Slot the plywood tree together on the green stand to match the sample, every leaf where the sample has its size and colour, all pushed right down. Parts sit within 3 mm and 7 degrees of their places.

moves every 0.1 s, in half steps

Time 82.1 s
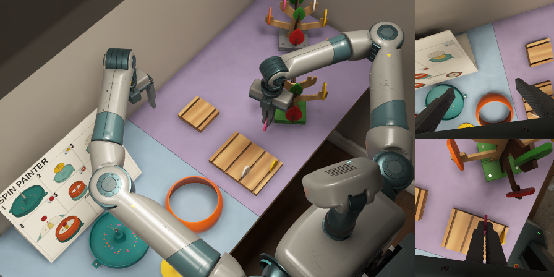C559 R541873488500600500589500455005e626803505 L435840467500600500574500567128e439790382

R531402589500468500500
R531404589501466498500
R531406591501466498500e501468496
R531410595500468500500e495466496
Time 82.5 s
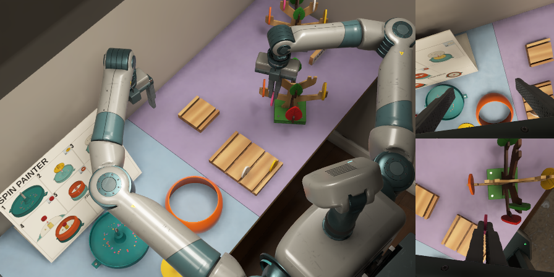C559 R545859501500600499595500470005e633797504 L435840467500600500574500567128e439790382

R535416598502470501500e492474498
R535436598502474501500e487484500
R534458594502476501500
R526492573500482500500
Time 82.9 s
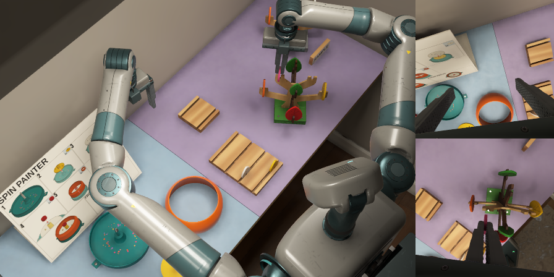C559 R550847520500600499599500488005e636794502 L435839467500600500574500567128e439790382

R517514547502488501500
R510522522
hold
hold
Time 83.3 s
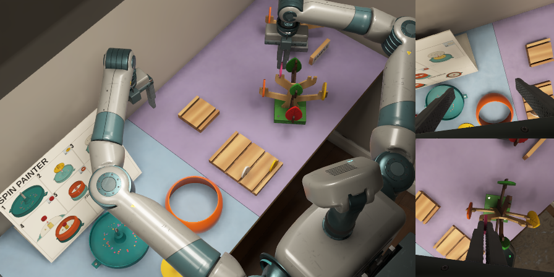C559 R552849524500600500600500491005e637795502 L435840467500600500574500567128e439790382

hold
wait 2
R502506499498498499500
R502508499
R502512499501498498500
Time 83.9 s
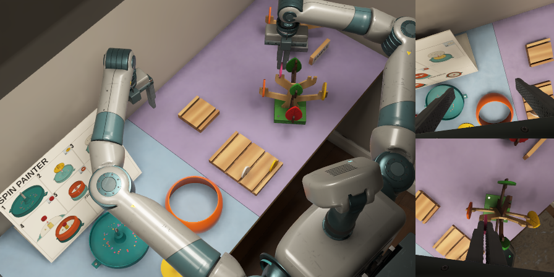C559 R552850524500600499600500492005e637795502 L435840467500600500574500567128e439790382

R502514499
R502516499
R502516499
R504516499
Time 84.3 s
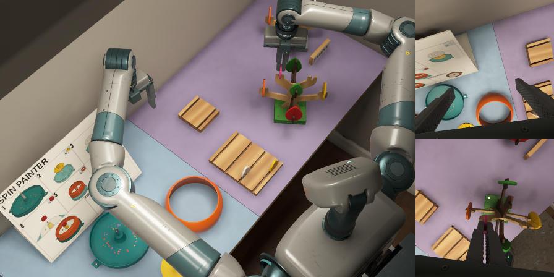C559 R552851524501600500600499492005e637796503 L435840467500600500574500567128e439790382

R504516499
R504516499
R502516499
R502516499
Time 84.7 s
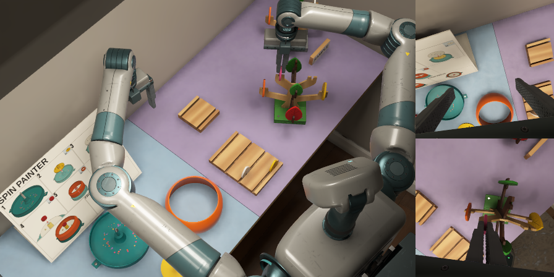C559 R552854524501600500600499492005e637797503 L435840467500600500574500567128e439790382

R502518499
R504516499
R504516499
R504516499
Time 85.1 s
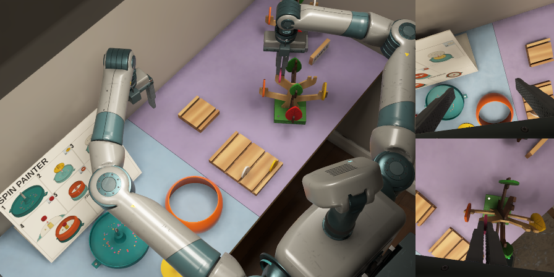C559 R552857524501600500600499492005e637798503 L435840467500600500574500567128e439790382

R502516499
hold
hold
hold
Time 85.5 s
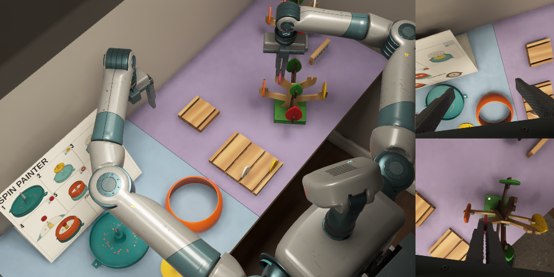C559 R552858524501600500600499492005e637799503 L435840467500600500574500567128e439790382

R504504499500500500517
hold
hold
hold
R502494499
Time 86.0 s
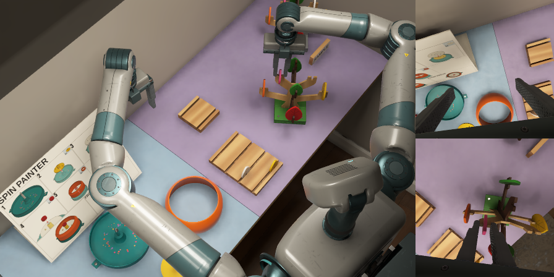C559 R552859524501600500600499492022e637799503 L435840467500600500574500567128e439790382

R502476499
R501450496499502502500
R500416492499506502500e461462503
R496396480500510500500
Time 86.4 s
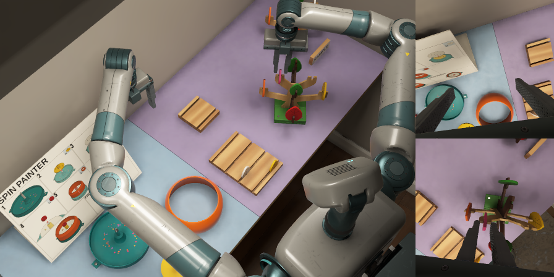C559 R552854524500600500600500492022e637797503 L435840467500600500574500567128e439790382

R483404453500514500500
R472438422500518500500
R463490401498520499500
R460534392498522499500e438500510
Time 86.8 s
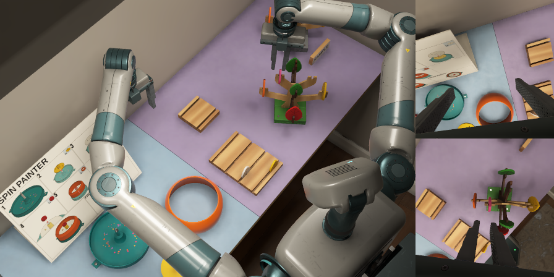C559 R547840513500600501598500482022e633790502 L435839467500600500574500567128e439790382

R460568392498524499500
R461584396499526502500
R462592398499526502500
R463598401498526501500
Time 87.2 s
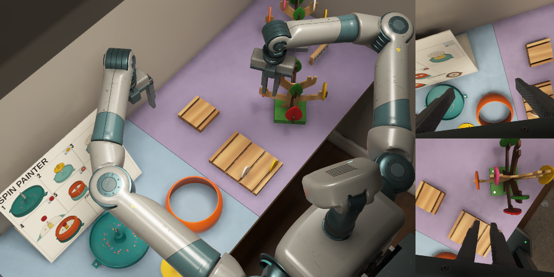C559 R541850498500600501595500470022e627792504 L435840467500600500574500567128e439791382

R463602403498526501500
R464602405498528501500e411542510
R464602405499526502500e412540509
R464600405499526502500
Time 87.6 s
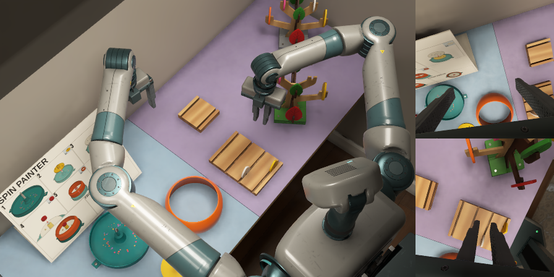C559 R533869480500600500588500453022e616798506 L435839467500600500574500567128e439790382

R465598403499524502500
R465596403498524501500
R464590405498522501500
R466580412499518502500
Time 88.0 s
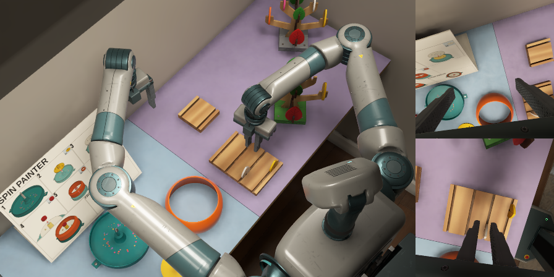C559 R526885465500600500581500442022e602806506 L435840467500600500574500567128e439790382

R474564429499514502500
R484548449
R494528473
R499514489500502500500
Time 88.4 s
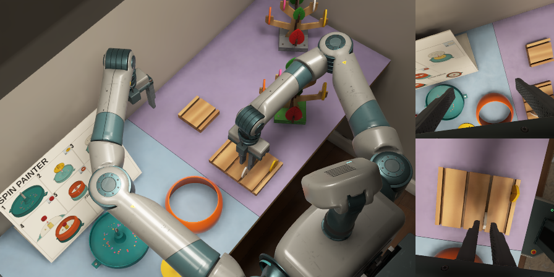C559 R522894455500600500577500437022e592812505 L435840467500600500574500567128e439790382

hold
hold
R502500499
hold
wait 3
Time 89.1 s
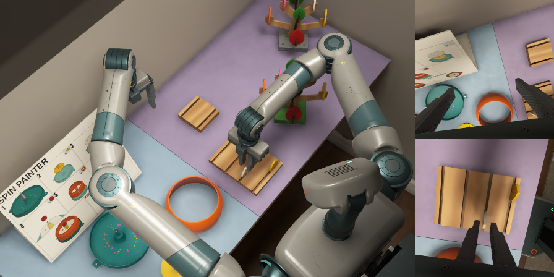C559 R522894455500600500577500436022e591812504 L435840467500600500574500567128e439790382

R504500499
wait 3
R502518499
R501536498
R501548498
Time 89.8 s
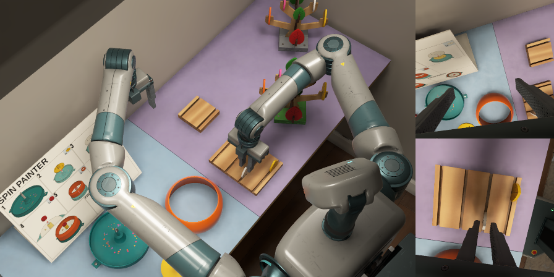C559 R522897455500600500577500436022e591814504 L435840467500600500574500567128e439790382

R501546498
R504534499
R504518499
hold
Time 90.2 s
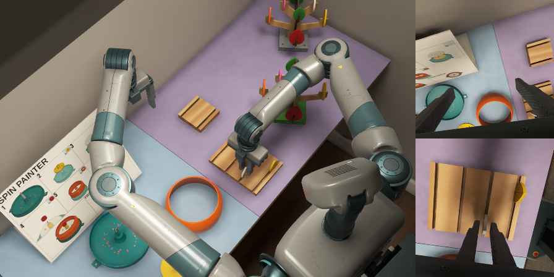C559 R522902455500600500577500436022e591818504 L435840467500600500574500567128e439790382

hold
hold
R502502499499500502478
hold
hold
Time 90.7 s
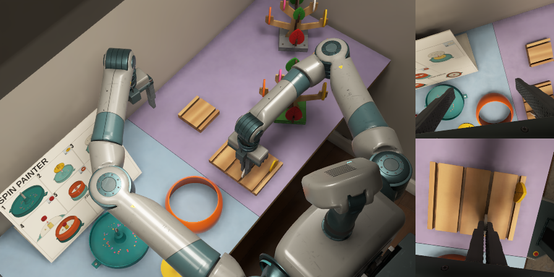C559 R522902455500600500577500436005e591818504 L435840467500600500574500567128e439790382

R502502499500500500500
R502490499e486490498
R502468499
R510436507500496500500
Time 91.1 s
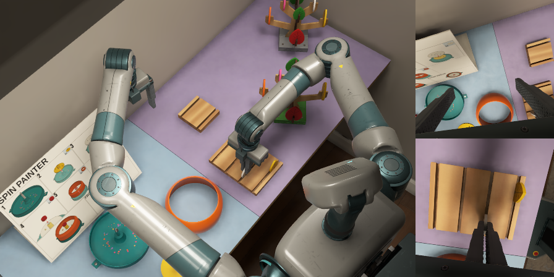C559 R522901455500600500577500436005e591816504 L435840467500600500574500567128e439790382

R523408522500492500500
R540392541500486500500
R555392559500484500500
R566398572500482500500
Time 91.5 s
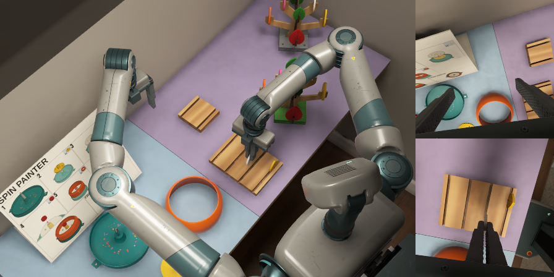C559 R527884460499600500581501441005e601806506 L435840467500600500574500567128e439790382

R570402578500480500500
R571406582501478498500
R573406583501478498500e588464493
R573408583501478498500e583466490
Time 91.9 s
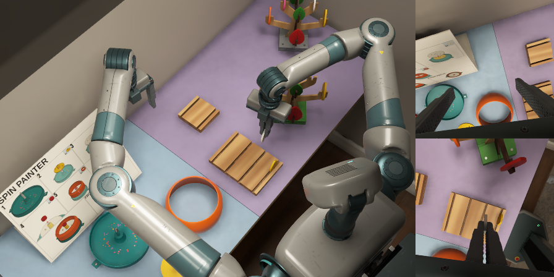C559 R538868474499600500587501451005e620798505 L435839467500600500574500567128e439790382

R575408584501478498500e581468487
R575410584500478500500
R577410584500476500500
R576412586500476500500
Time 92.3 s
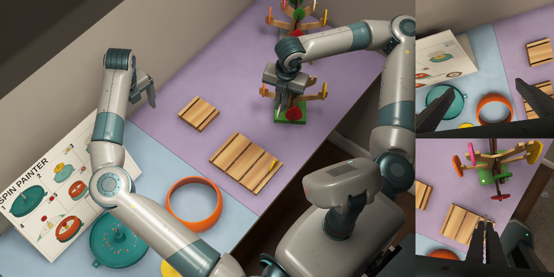C559 R550852488499600499593501463005e638793502 L435840467500600500574500567128e439791382

R578416587501476498500
R579422589501478498500
R584430595501478498500
R587448598502480499500e531498488
